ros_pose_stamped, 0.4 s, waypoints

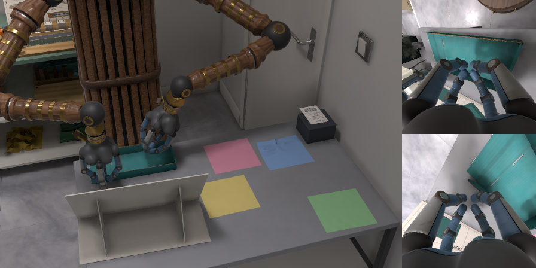R 584 -167 62, 0 0 -100, 14 99 0, 20, tips 0 -20 179, 19 0 179, 0 20 178, -20 0 179. L 477 20 72, -1 -47 -88, -69 64 -33, 12, tips 0 16 179, 16 0 179, 0 -16 178, -16 0 179. Base. Camera 1927 -186 1296, -75 21 -62, 28 96 -1
right_pose: {position: {x: 0.5843, y: -0.1671, z: 0.0620}, orientation: {x: -0.068, y: -0.998, z: 0.002, w: 0.002}}
right_gripper: {position: 0.0196}
right_thumb: {thumb_x: 0.0000, thumb_y: -0.0196, thumb_z: 0.1788}
right_index: {index_x: 0.0195, index_y: -0.0002, index_z: 0.1787}
right_middle: {middle_x: 0.0000, middle_y: 0.0196, middle_z: 0.1784}
right_ring: {ring_x: -0.0202, ring_y: -0.0002, ring_z: 0.1790}
left_pose: {position: {x: 0.4773, y: 0.0198, z: 0.0722}, orientation: {x: 0.361, y: -0.901, z: 0.223, w: 0.095}}
left_gripper: {position: 0.0122}
left_thumb: {thumb_x: 0.0000, thumb_y: 0.0161, thumb_z: 0.1789}
left_index: {index_x: 0.0163, index_y: -0.0001, index_z: 0.1787}
left_middle: {middle_x: -0.0001, middle_y: -0.0157, middle_z: 0.1784}
left_ring: {ring_x: -0.0163, ring_y: 0.0001, ring_z: 0.1789}
base: {forward: 0.0000, left: 0.0000, turn_left: 0.000}

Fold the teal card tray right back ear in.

right_pose: {position: {x: 0.5844, y: -0.1671, z: 0.0618}, orientation: {x: -0.068, y: -0.998, z: 0.002, w: 0.002}}
right_index: {index_x: 0.0193, index_y: 0.0000, index_z: 0.1787}
right_middle: {middle_x: 0.0000, middle_y: 0.0195, middle_z: 0.1784}
right_ring: {ring_x: -0.0202, ring_y: -0.0001, ring_z: 0.1790}
left_pose: {position: {x: 0.4789, y: 0.0181, z: 0.0174}, orientation: {x: 0.361, y: -0.901, z: 0.222, w: 0.095}}
left_gripper: {position: 0.0124}
left_thumb: {thumb_x: 0.0000, thumb_y: 0.0164, thumb_z: 0.1790}
left_index: {index_x: 0.0161, index_y: 0.0000, index_z: 0.1788}
left_middle: {middle_x: -0.0002, middle_y: -0.0161, middle_z: 0.1786}
left_ring: {ring_x: -0.0163, ring_y: 0.0002, ring_z: 0.1790}
base: {forward: -0.0001, left: 0.0001, turn_left: 0.000}
